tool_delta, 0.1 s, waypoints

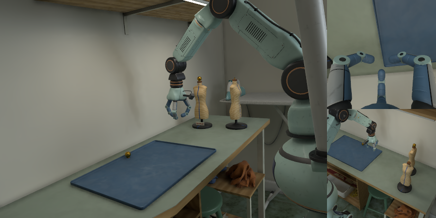R 43 273 1184, -5 100 6, -96 -3 -27, 36, tips 0 -26 132, 22 13 133, -22 13 132. Base. Camera 419, -2 19 98, 100 9 0

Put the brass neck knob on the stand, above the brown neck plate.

R504549510499499472499t500500500i500500500m500500500 B500500500
